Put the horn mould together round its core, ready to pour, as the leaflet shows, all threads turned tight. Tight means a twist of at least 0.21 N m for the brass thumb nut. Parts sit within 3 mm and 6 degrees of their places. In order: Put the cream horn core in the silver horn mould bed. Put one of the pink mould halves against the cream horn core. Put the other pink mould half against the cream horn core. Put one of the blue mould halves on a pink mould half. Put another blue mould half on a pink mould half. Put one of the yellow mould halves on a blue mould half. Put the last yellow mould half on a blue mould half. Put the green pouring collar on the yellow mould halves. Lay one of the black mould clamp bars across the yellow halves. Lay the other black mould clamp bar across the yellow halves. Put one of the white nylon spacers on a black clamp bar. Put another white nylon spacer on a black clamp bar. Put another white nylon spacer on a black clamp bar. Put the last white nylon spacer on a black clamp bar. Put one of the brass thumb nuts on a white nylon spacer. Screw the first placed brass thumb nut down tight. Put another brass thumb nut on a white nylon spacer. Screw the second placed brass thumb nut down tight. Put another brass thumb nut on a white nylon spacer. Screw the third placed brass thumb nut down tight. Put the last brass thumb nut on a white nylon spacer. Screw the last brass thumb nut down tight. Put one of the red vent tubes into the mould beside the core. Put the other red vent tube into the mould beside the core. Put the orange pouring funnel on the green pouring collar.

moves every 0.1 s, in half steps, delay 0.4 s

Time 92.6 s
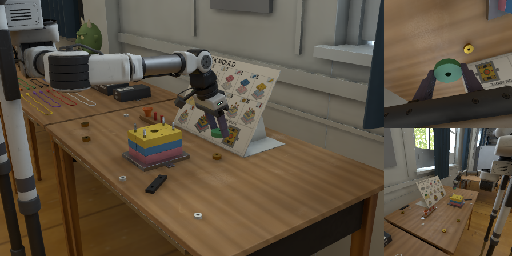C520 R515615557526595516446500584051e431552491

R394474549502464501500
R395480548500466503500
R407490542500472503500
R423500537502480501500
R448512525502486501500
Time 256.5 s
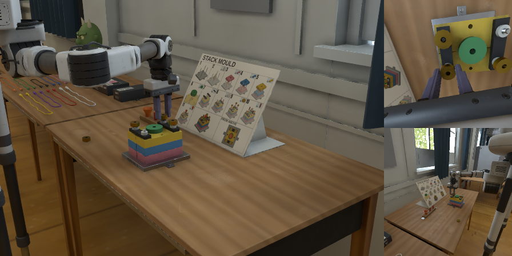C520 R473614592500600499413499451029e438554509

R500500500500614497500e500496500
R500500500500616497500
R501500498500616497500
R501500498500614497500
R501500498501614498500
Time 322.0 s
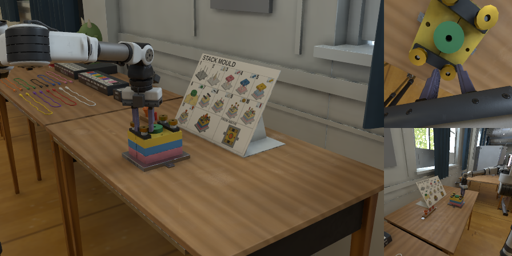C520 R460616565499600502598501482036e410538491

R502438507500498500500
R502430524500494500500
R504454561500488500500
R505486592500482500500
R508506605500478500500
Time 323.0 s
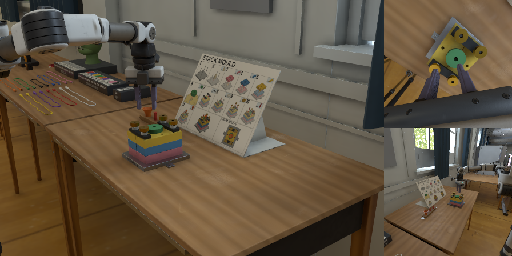C520 R462603585499600502600501497036e422533507

R507526602501468498500
R507528602501470498500
R507528602500470500500
R506528600500472500500
R507530599500474497500
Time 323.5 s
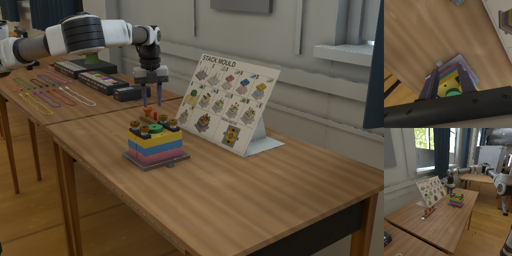C520 R463610613499600500597501525036e437539529

R506532593500476497500
R506530583501482498500
R506530565501488498500
R503526542501492498500
R502518524500494500500
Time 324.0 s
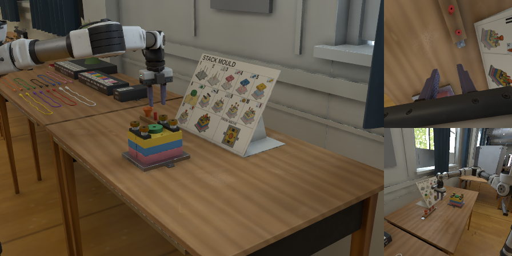C520 R465618639500600500587500549036e443546555

R501510508500498500500
hold
hold
R500498500
hold
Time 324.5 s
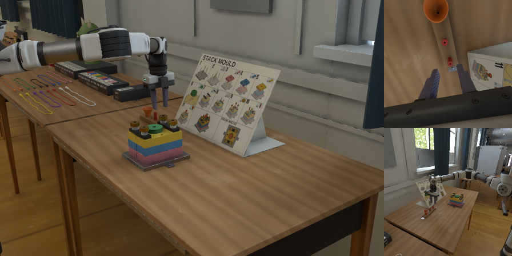C520 R466624652500600500582500557036e444550566

hold
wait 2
R501514498
R504528498
R506536499
R506536502
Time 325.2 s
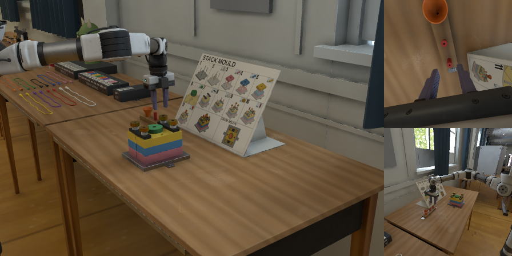C520 R466624652500600500582500557036e444550565

R503534502
R502526501
R500518500
R500512500
hold
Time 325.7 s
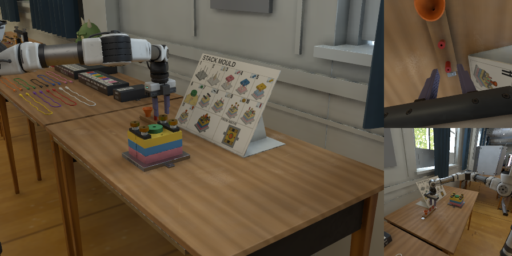C520 R467633652500600500582500557036e444554566

hold
R500500500500498500464
hold
hold
hold
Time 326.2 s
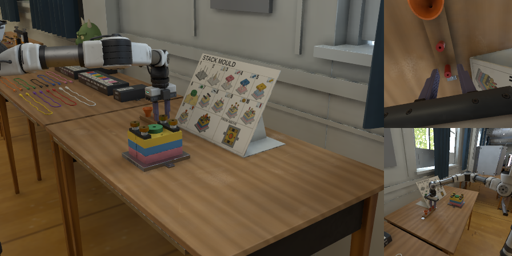C520 R467636652500600500582500557036e444556567

hold
hold
hold
hold
R500488500
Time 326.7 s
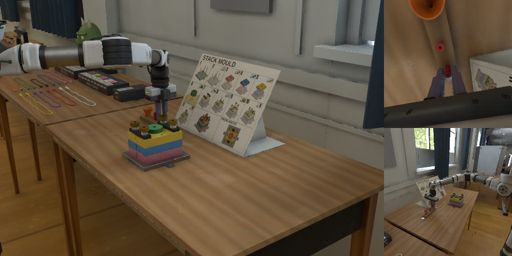C520 R467636652500600500582500558012e444556567

R500474500
R495446496
R490424490
R488422460
R487438429e495468425
R488454410e489472406
R489464403e485474405
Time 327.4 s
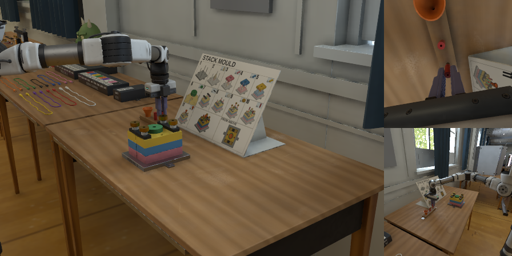C520 R466630652500600500582500558012e444553566

R490468399
R491474397
R493476398
R491478397
R492478395499498502500
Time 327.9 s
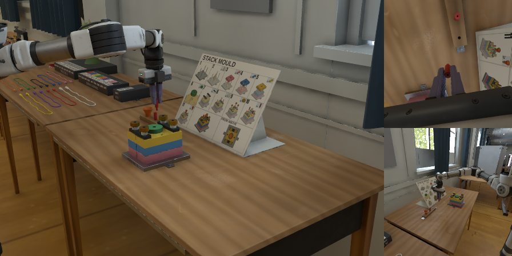C520 R463613631500600500582500558012e440542541

R493478398
R493480411
R495482425
R496488444
R497492462
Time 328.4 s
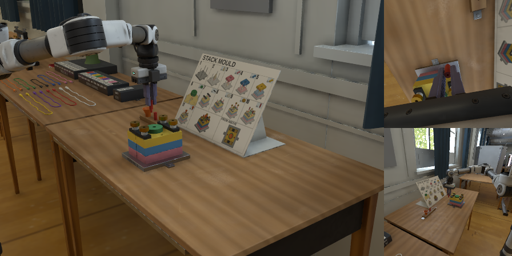C520 R461607604500600500581500558012e430537517

R499496482
hold
hold
hold
hold
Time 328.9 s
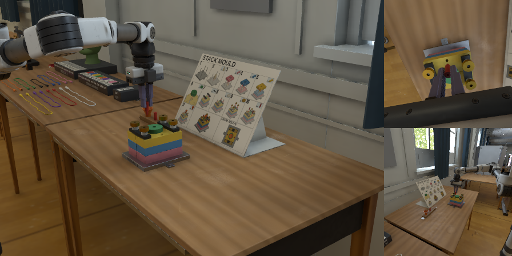C520 R460604589500600500581500558012e423535507

R500516500e502514497
R501530498
R500534500
R500530500501500498500
R500528500
R500524500
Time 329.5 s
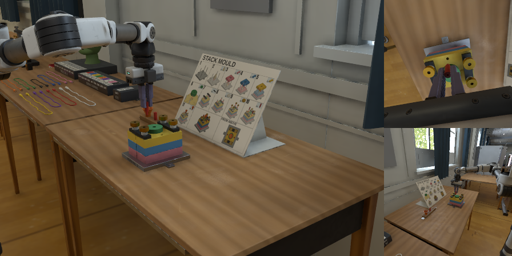C520 R460606588499600500581501558012e423537506

R500518500
R500512500
R500508500
R500508500
R500510500
